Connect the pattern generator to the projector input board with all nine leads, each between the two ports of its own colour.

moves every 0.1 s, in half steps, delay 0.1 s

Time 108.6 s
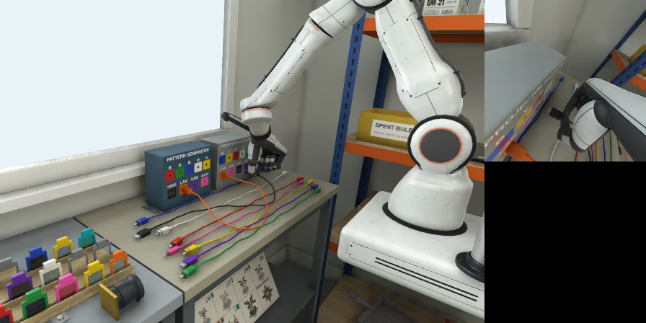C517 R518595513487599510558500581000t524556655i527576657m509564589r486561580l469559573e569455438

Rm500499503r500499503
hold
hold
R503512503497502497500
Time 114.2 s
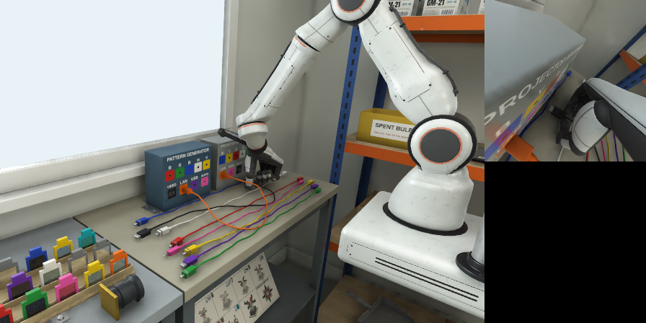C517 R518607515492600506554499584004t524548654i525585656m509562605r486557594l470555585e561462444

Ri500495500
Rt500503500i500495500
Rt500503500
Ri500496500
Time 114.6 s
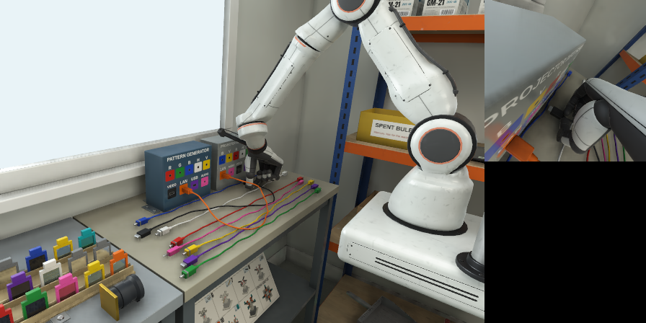C517 R517607516492600506554499584000t524553654i526580656m509562605r486557594l470555585e561462444

Rt500503500i500496500
Rt500503501i500496501
Rt500499500i500499500
Rt501502499i501497499m500500498r500500498l500500499
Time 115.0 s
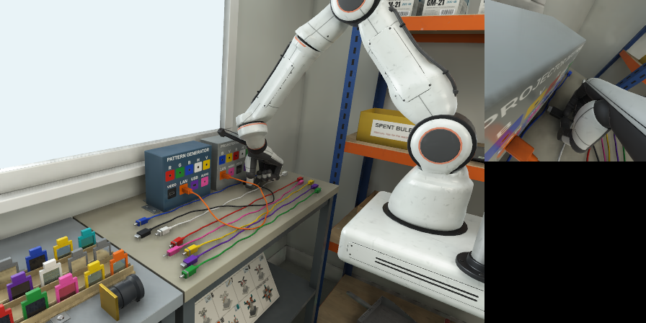C517 R517607516492600506554499584000t524555655i526578657m509562605r486557594l470555585e561462444

Rt501505497i501494497m500499495r500500496l500500496
Rt501506498r500500496l501500496
Rm500500495r500500496l501501496
Rm500500495r500500496l501501496
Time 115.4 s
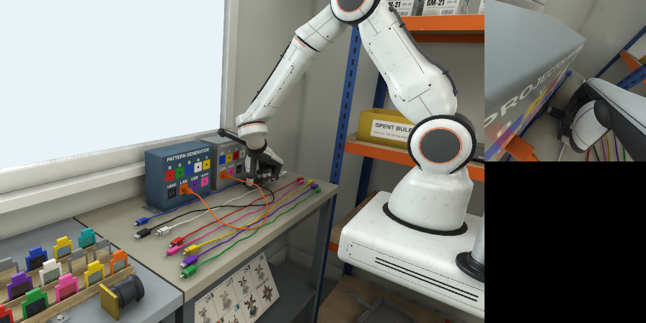C517 R517607516492600506554499584000t524555654i526576656m509561601r486557590l470555581e561462444

Rr500500496
Rm500500496r500501496l500501497
Rm500500496r500501496l500501497
R503496497
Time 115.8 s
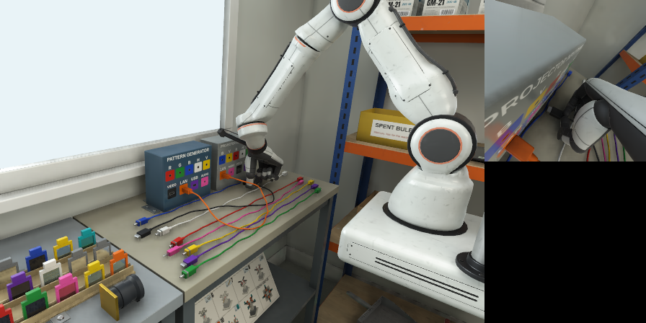C517 R517607516492600506554499584000t524556654i526577656m509561595r486557585l470557577e561462444

R506486495m500501496r499501496l500501497
R509476492
R509470492500502503500t501504498i501496498m500501497r499502498l500501498
R507466490503508506500t500502499i500498499m500501500r500503500l500501500
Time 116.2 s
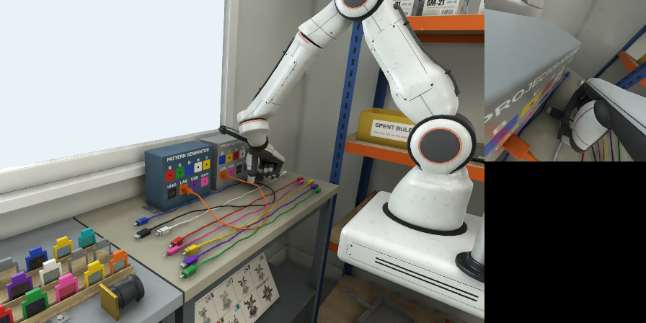C517 R518604514492600506554500584000t524556654i526577656m509562591r486558581l469558573e563461442

R505466487505512509500m500501502r500502501l501500502
R503470486505512509500m500500503r500500502
R502478490505510506500m500500503r500499502l501499502
R502488496503506503500
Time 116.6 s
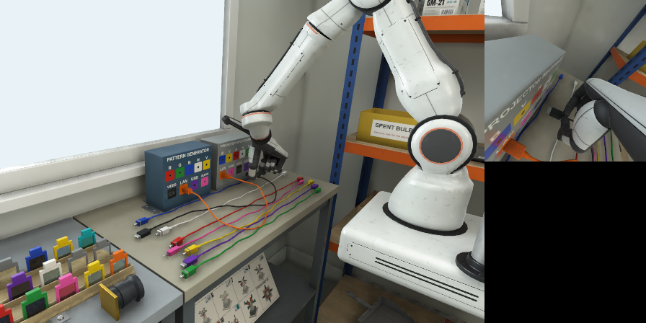C517 R519597512487599510560500580000t524555654i526577657m509563592r486560583l470558575e567457438

R501496499m500500502r500500501l500499501
hold
hold
R500498500
R491496508500504500500
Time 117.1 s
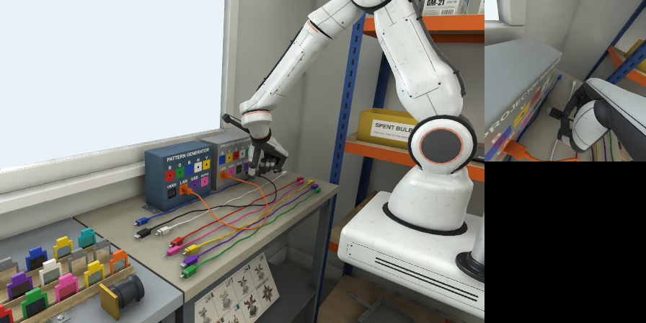C517 R519596512486598511562500579000t524555654i526577657m509562594r486559584l469557576e568456437

R482496516500508500500
R480498516500508500500
R485498514
R488496511501502501500t501503499i501496499
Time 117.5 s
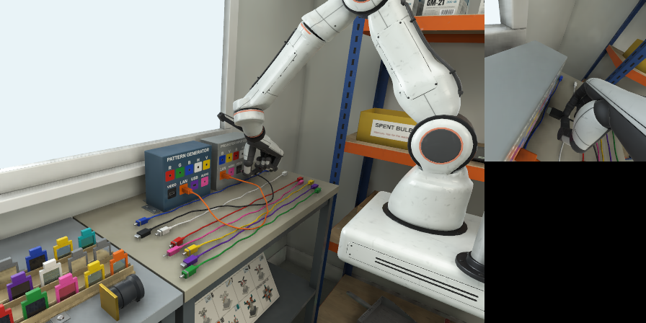C517 R515596515487598512565500576000t524555654i526577657m509562594r486559584l469557576e565458439

R493498507i501497499m500500499r500500499l501501499
R494500505l501501500
R494498505m499500500r499500500
Rl500500501
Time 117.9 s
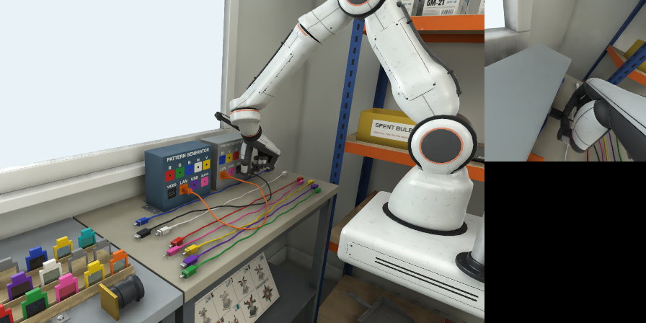C517 R513596517487598512566499575000t524555655i527577657m509562594r486559583l470558575e563459440

Ri500497498
R499498501t501504498i500496498m500500499r500500499l501500499
Rt501505498m501501498r500501498l501500498
Ri501495498m500501497r500501497l500501497
Rt502506498i501494497m500501497r500501497
Rm500501497r500501498
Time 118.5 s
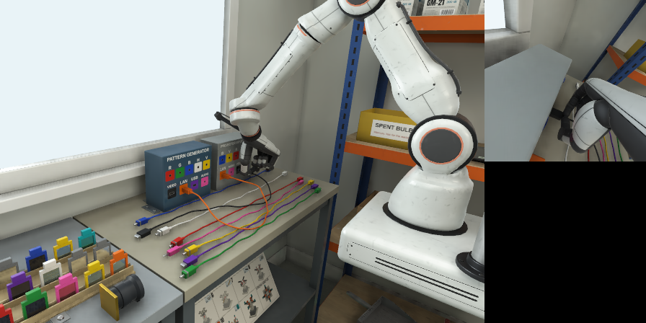C517 R513596517487598513566499575000t523556654i526577657m509563592r486560582l469558574e563460441

R497496503t502506497r500501498
R496496504500502500500l501500499
R496498504
hold
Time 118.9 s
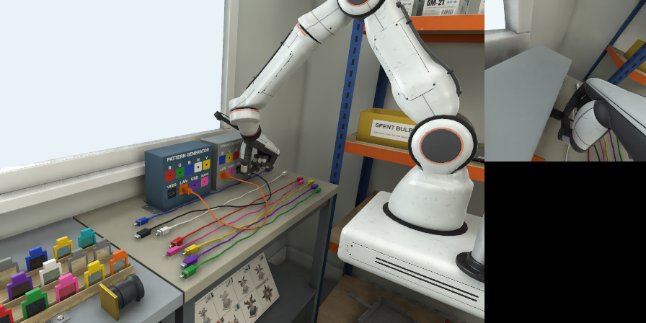C517 R512596517487598513567499574000t523556654i526577657m509564589r486561580l469559572e563460441

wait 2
R494498503
R493498504499502501500
R491496505
R493496507500502500500
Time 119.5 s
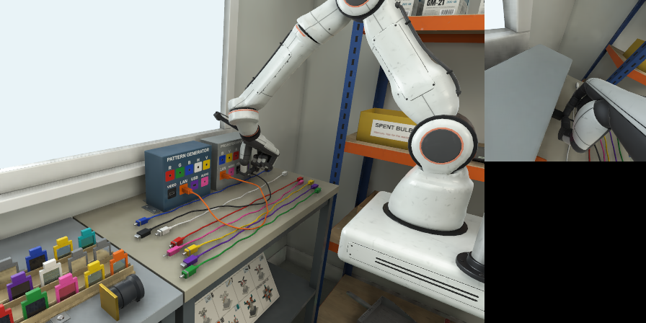C517 R512596517487598512568500574000t523556654i526577657m509564589r486561579l469559572e563460441

Rt503503499i501496498m500499501r500500501l501500501
Rm500499503r500499503l501499503
Rt503503499m500499504r500499504
hold
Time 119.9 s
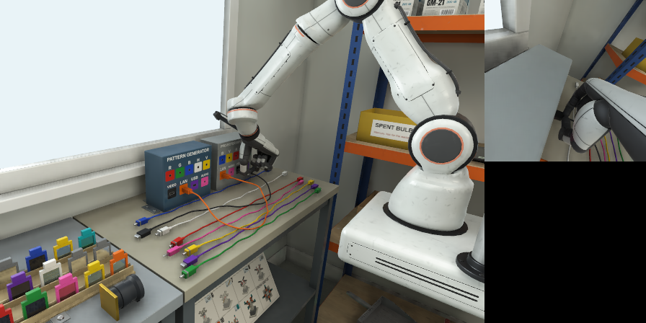C517 R512596518487598513569500573000t522556654i526577657m509563590r486560581l469559573e562461441

Rm500499503r500499502l501499502
R491496505500500500500t503504498i501495497m500499503
R490496507500502500500t503505498i501494497r500500501
R488496508500502500500
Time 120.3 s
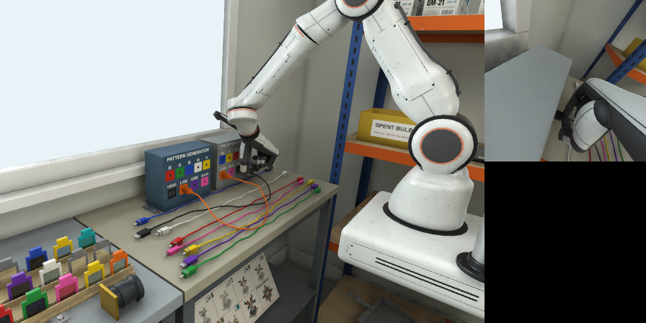C517 R512596518487598513569500573000t522556654i526577657m509562595r486559584l470557576e562461441

R487496507500502500500t503506498i501493497
Rm500501499
R490496507
hold
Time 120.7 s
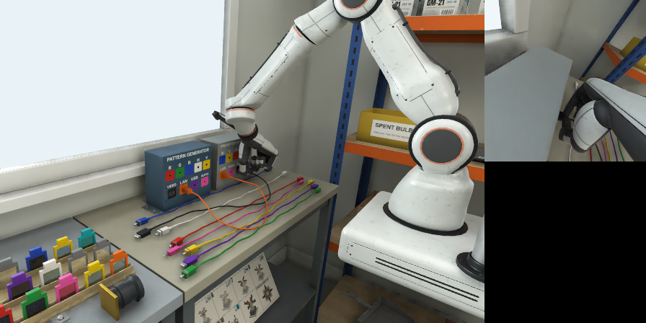C517 R512596518487598513571500571000t521557654i526577657m509562595r486559585l470557577e561461442

Rt504503499i501495498m500500501
Rm500500502r500499501l500500501
R487496507500502500500
R487496507500504500500i501494497m500500502r500499502l500500502
R486496508t504504498l501500501
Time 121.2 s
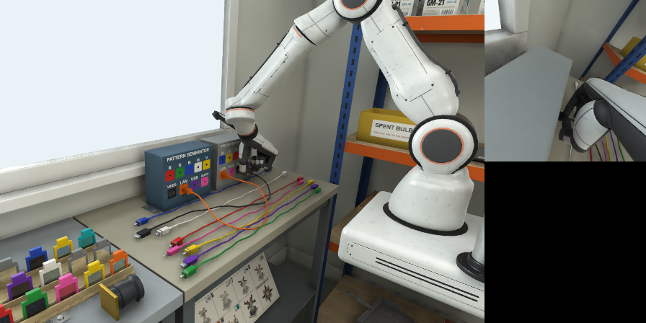C517 R512596518487598513571500570000t521557654i526577657m509563596r486558585l469557577e561461442

R484496509500502500500t504505498i501493497r499500500l501500500
Ri501493496m500500499r499501499
Rt505506497i502492496r500501498l500500499
hold
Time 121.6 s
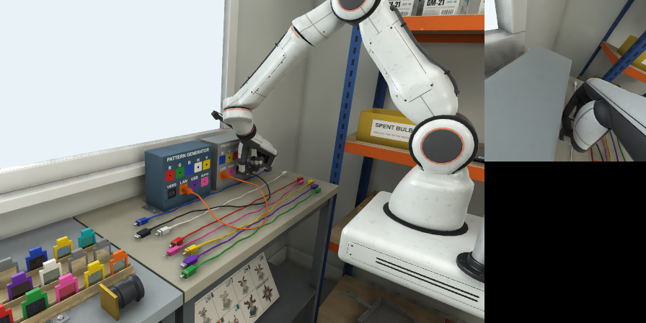C517 R511596518488598514573499568000t521557654i526577657m510562597r486558586l470557578e560462442

Rt505507497i502491496m500500498r500501498l500501498
Ri502490495m500500497
R484494509500500500500t505508496r499501498l501501498
R483494511500504500500i502489494m500501498r500501498
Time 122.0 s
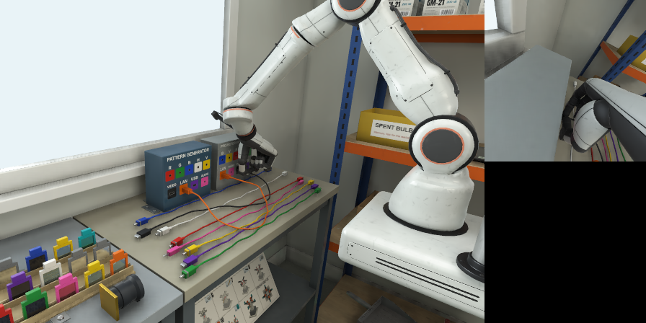C517 R511596518488598514573499568000t521558654i527577657m510562594r486559584l469558576e560462442

R481494512501504501500
R480494513500502503500t505510495i502488493m500501498r500501498l500501498
hold
Ri502487493m500500498r499501498
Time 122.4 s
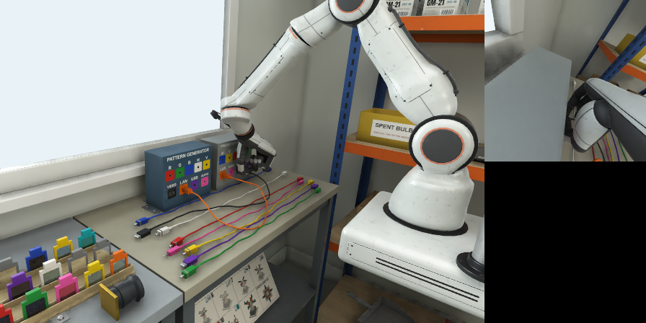C517 R511596518488598514576500565000t521558654i527577657m510563592r486560582l469558575e559463443

R484494512500498500500
hold
Rm500501499r500500499l500500499
R487496509
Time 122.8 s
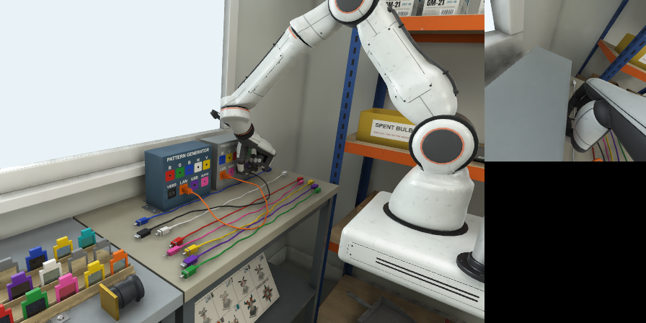C517 R511596519488598514576500565000t520558654i526577657m510563590r485561581l469559573e559463443

R491496505t505504497i501494496m499499502r500499502l501499502
R497496500t505493500i500505498m499498509r500498506l502497507
Rt504486501i498513499m499499510r500499508l501498507
R499494501t503485502i498514501m500499507r500499506l500499505
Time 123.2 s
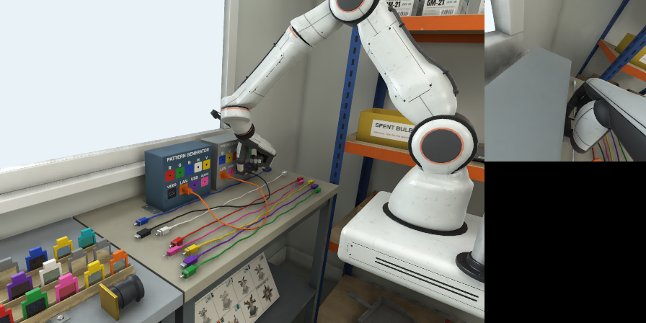C517 R510596518488598514576500565000t522555653i526579655m509562595r486559584l469557577e560463442

R506484497t504486503m500500503l500500502
R510470490t505490502m500500503r500500503l500500502
R518456475499496499500t501498500m500500503r500500503l501500502
R520448460500490497500t499502499i500499500m500500503r500500503l501500502
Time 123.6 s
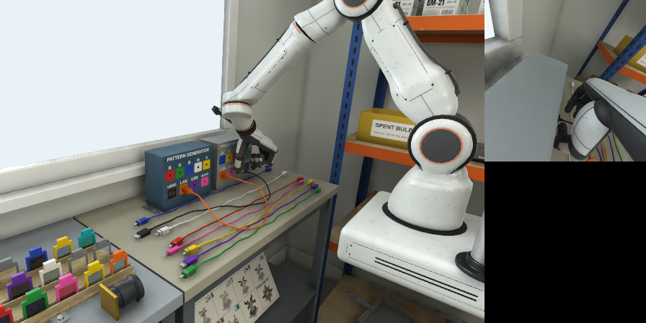C517 R512592517488598514575500566017t526539656i524591657m509562601r486559590l469557581e562461441

R506462439500480497500t499504499m500500503l501500502
R490484427500470497500m500500503r500499502
R481496424500464497500l500499502
R480498423499464499500
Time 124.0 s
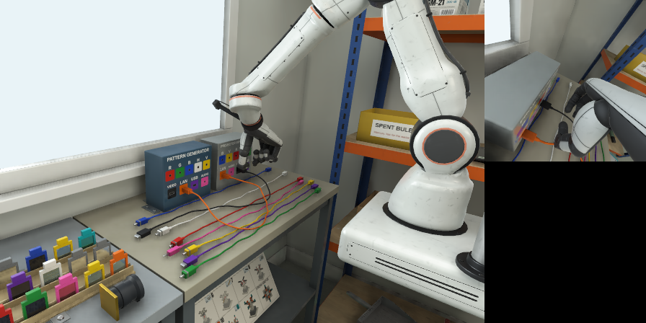C517 R512585503487598512562498579013t525542655i524591657m509562605r486558593l469556583e570453432

R477500426499464499500r500499501l501499501
R474500431499464499500
R470498435499462499500
R467498441499462499500
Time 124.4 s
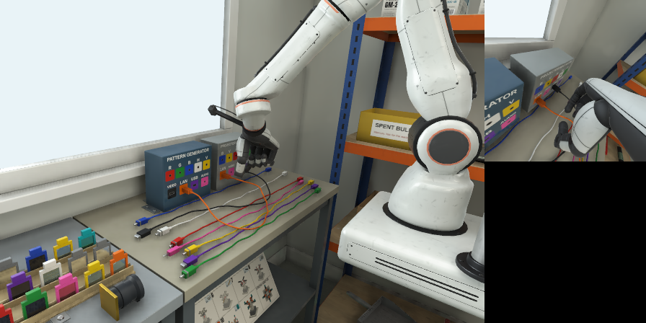C517 R506585487486599509538497593012t525543654i524591657m509562605r486557594l470555585e575450424

R464498444500464497500
R461498446497464497500
R458498449499464499500
R459498450499464499500
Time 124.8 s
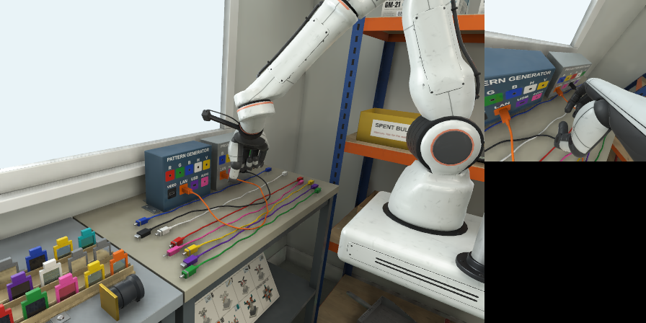C517 R497585474487599505510497599012t525543654i524591657m509562605r486557594l470555585e577448420

R458498449499462499500
R456498450499462499500
R458498452499464499500
R459498450499464499500
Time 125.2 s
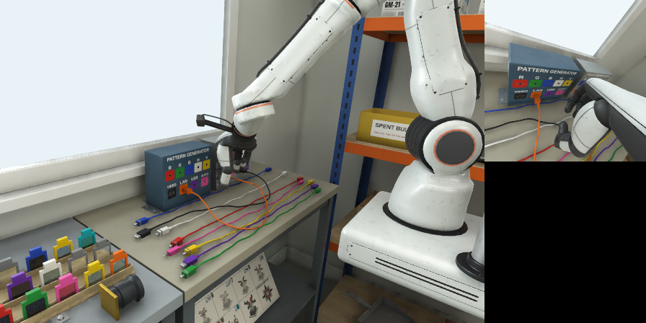C517 R486585461489599501478497598012t525543654i524591657m509562605r486557594l470555585e577448417

R459498450499464499500
R456496450499464499500
R454498450499464499500
R452502452497464500500
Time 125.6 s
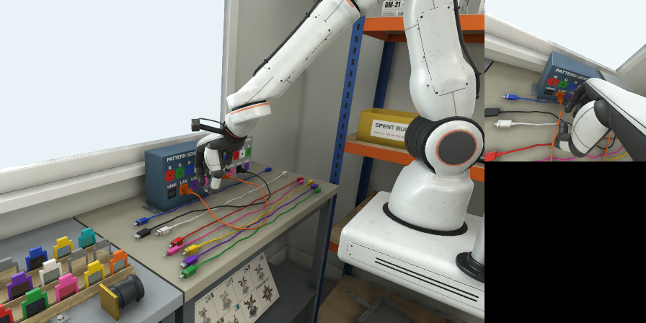C517 R478585451491600498455497589012t525543654i524591657m509562605r486557594l470555585e576448416

R446506451497464500500
R439510453499464499500
R429520454499464499500
R421528456500466500500
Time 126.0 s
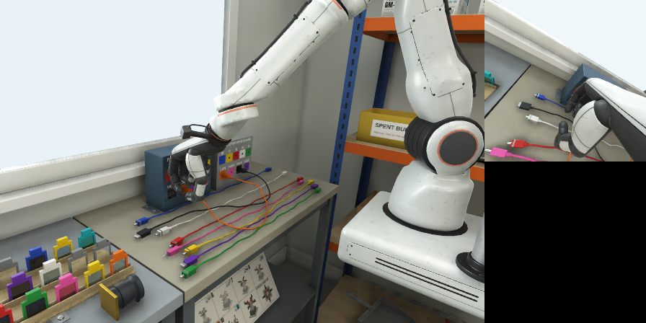C517 R465587440494600495432499573012t525543654i524591657m509562605r486557594l470555585e571451415

R425532466499472501500
R436530475499480501500
R454520486499486501500
R471512492500492503500
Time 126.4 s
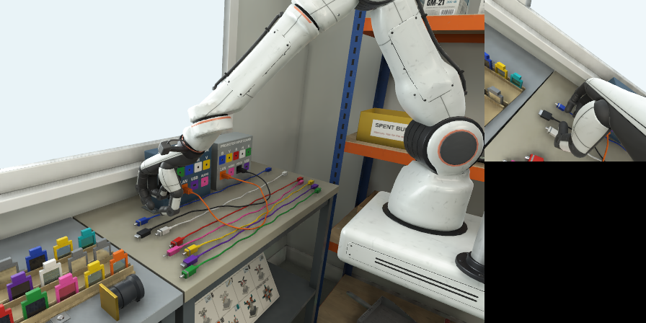C517 R450595432497600494419501559012t525543654i524591657m509562605r486557594l470555585e558458415

R487502498
hold
R500496503499500501500
hold
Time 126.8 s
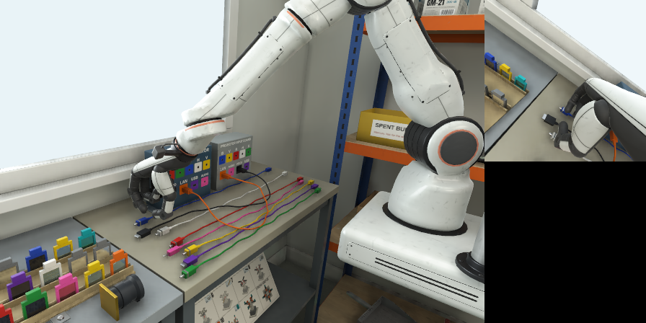C517 R447596432496600494418500557012t525543654i524591657m509562605r486557594l470555585e554460416

hold
R496508490
R492520480
R488530473500498500500
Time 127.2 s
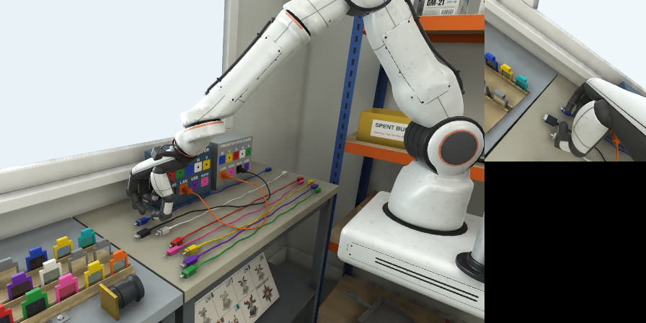C517 R446598430496600494418500557012t525543654i524591657m509562605r486557594l470555585e554460416

R485530473
R491524481
R496516490
R500512497
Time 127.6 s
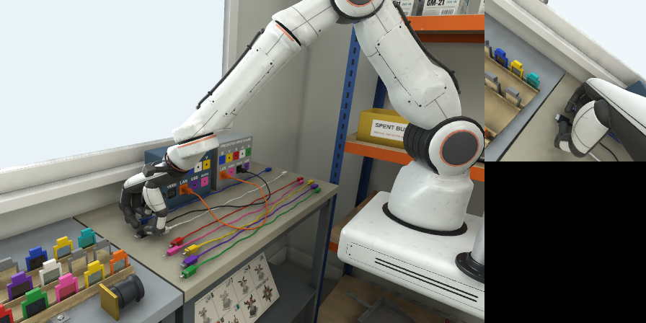C517 R443604425497600494417501556012t525543654i524591657m509562605r486557594l470555585e548465414

R501512499
R503512500
R501510501
R501504501
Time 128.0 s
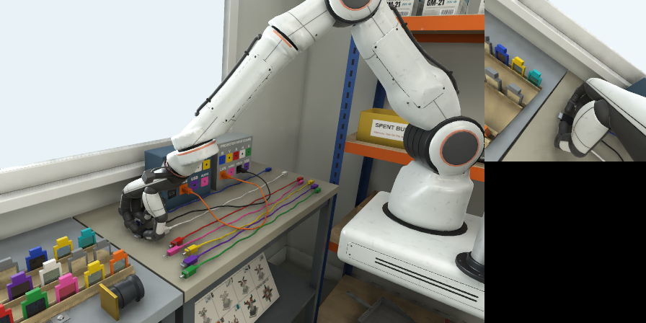C517 R443607425496600494417501556012t525543654i525591656m509562605r486557594l470555585e546466413

R503502500i500501500
hold
Ri500501501
Rt499500501
hold
Rt500502501i500498501
Rt500505500i500496500
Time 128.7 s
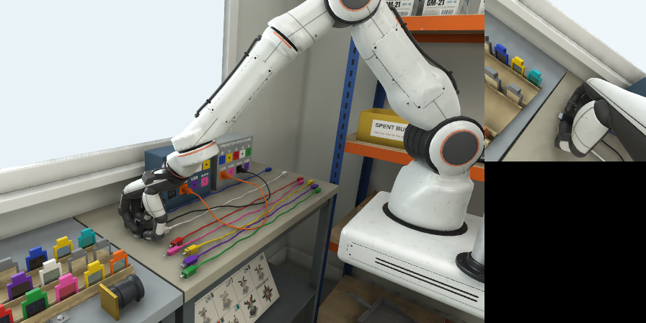C517 R443607425496600494417500556012t524543654i525590656m509562605r486557594l470555585e546467413

Ri500495500
Rt500500499i500499500
Rt500501499i500498499m500500497r500500497l500501498
Rt500502499i500497499m500499495r500500496l501500496
Rt500503499r500500496l501501496
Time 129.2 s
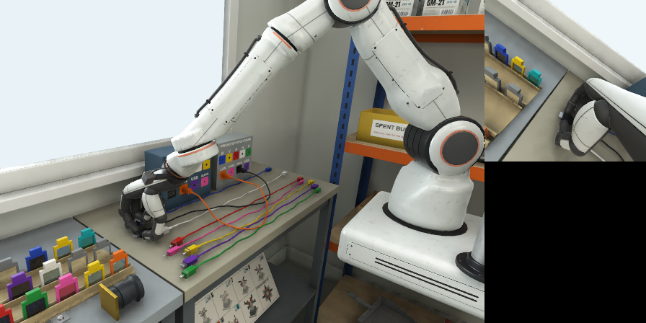C517 R443607425496600494417500556007t524546654i525587656m509562605r486557593l470555584e546467413

Rt500503499i500497499m500500495r500500496l501501496
Rt500503499m500500495r500500496l501501496
Rr500501496
Rm500500496r500501496l500501497
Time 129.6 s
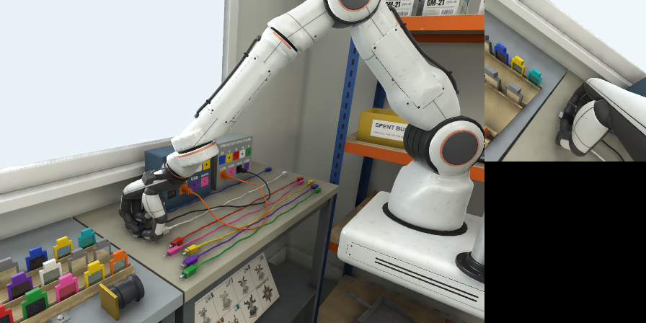C517 R443608425496600494417500556005t524548653i525585655m509561598r486557588l470557579e546467413

Rm500500496r500501496l500501497
R497498494i500497500m500500496r500501496l500501497
R492496486m500501496r499501496l500501497
R485496478
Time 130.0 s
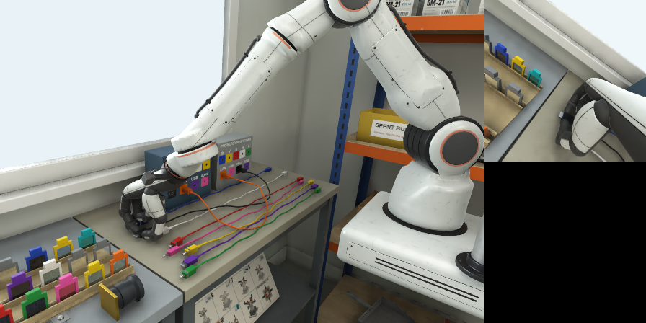C517 R443608425496600494417500556004t524548653i525585655m509561593r486558583l470558575e546467413

R482496478t501504500i501496499m500502498r499502498l500501498
R485498481
R489500485
hold
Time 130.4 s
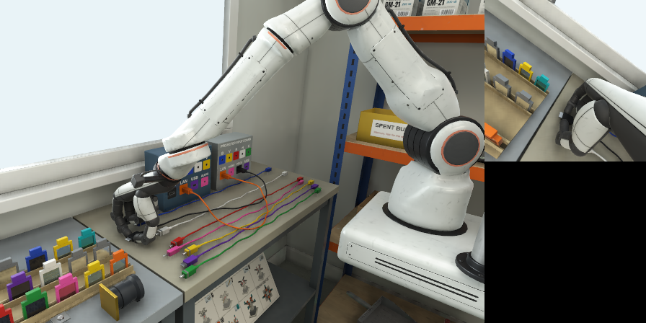C517 R439607420496600494417501556005t525548654i526585656m509563590r485560580l469559572e544468411

hold
Ri500497499r500501500l500500501
Rm500500501
Rt500502499i500498499
Rt500501500i500499500r500499500l501500500
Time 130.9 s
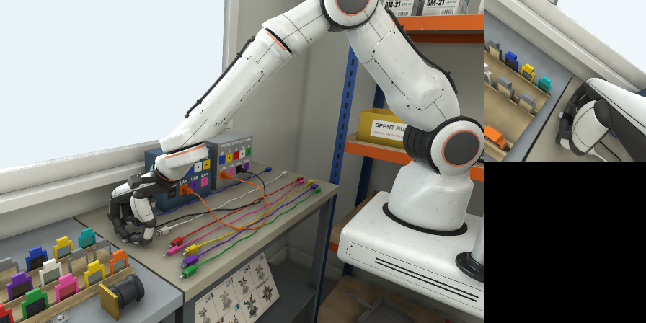C517 R438607419496600494417500556006t524547654i525586656m509563590r486559580l469559573e544469411

R503500500t500499500i500501500m500500499
Rt500499500m500500499l500500499
Rt500498500i500502500
Rt500497500i500503500
Rt500496500i500504500
Rt500496500l501500500
Ri500503501
Rt501497501
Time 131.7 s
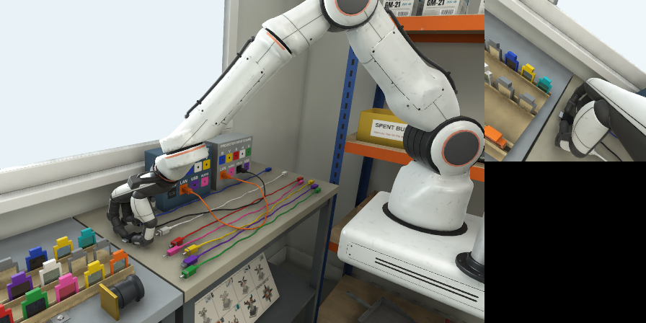C517 R438608419496600494417500556011t524544654i525589655m509563589r486559580l468559572e543469411

hold
Rt500498501i499502501
Rt500499501
hold
Rt500500501
hold
R508500509
R513498520
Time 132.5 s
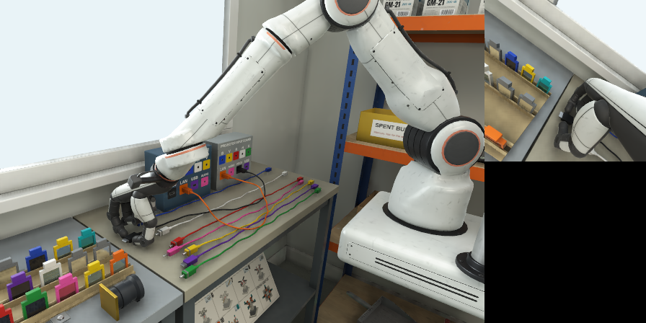C517 R439607420496600494417500556013t525543654i525591656m509563589r486559580l468559572e544469411

R517500527t499500501
R517500527i500500501
R515502522
R511504515t499500500
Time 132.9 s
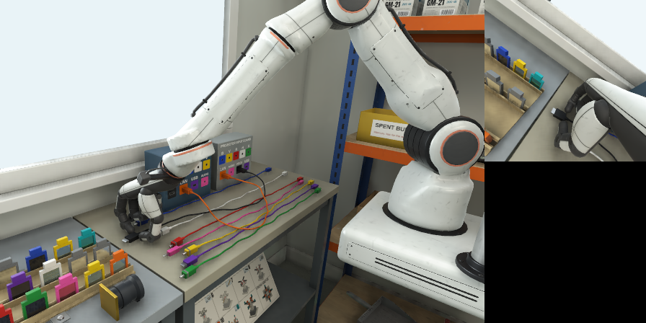C517 R441607425496600494417500556013t525543655i525590656m509563589r486559580l468559572e545467413

hold
R506504503l499500500
hold
R504504502500500500500
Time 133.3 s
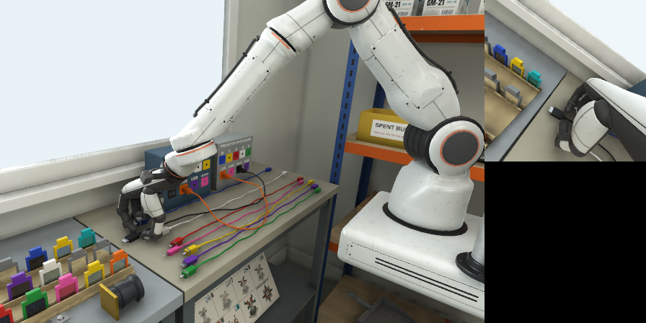C517 R442607426496600494417500556012t524544654i525590656m509563589r486559580l468559572e545467414

hold
hold
Rt500502501i500498501m500499516r500498514l503496512
Rt500504501i500496501
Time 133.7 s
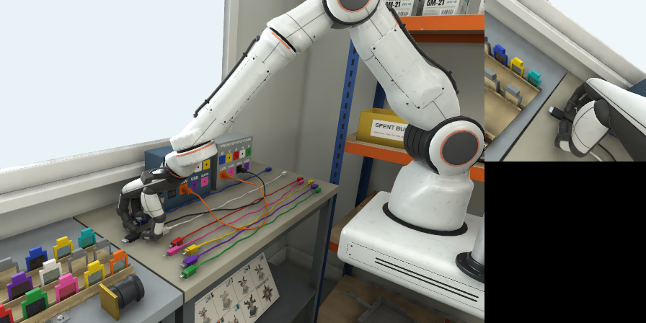C517 R442607426496600494417500556011t524544654i525589656m509562593r486558583l468558575e545467414

Rt500504500
Rt500503500i500495500
Rt500503500i500495500
hold
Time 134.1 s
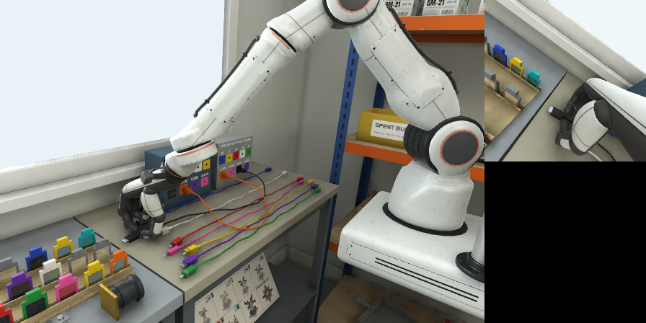C517 R442607426496600494417500556004t525548654i525585656m509562605r486557594l470555584e545467414

Rt500502501i501496501
Rt500503501i501496501
Rt500503500i501496500
Rt500504500i500495500
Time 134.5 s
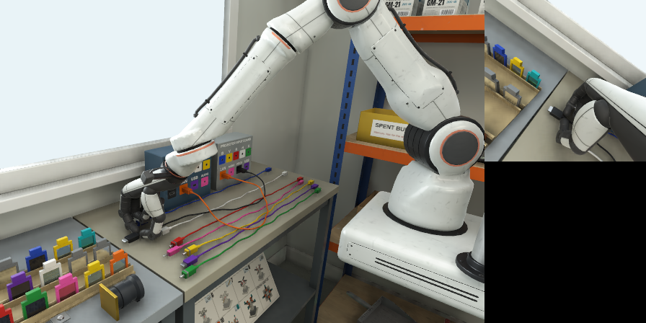C517 R442607426496600494417500556000t525551655i526580656m509562605r486557594l470555584e545467414

Rt500504500i500496500
Ri500496501
Rt500499500i500499500
Rt500502499i500497499m500500498r500500498l500501499
Rt501505498i501495498m500499495r500500496l501501496
Rt501506498i501494498r500500496
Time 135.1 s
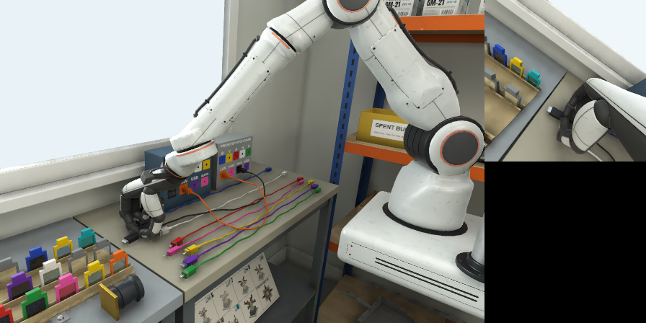C517 R442607426496600494417500556000t525553654i526576656m509562604r486557593l470556584e545467414

Ri501495498m500500495r500500496l501501496
Rm500500495r500500496l501501496
Rr500501496
Rm500500496r500501496l500501497
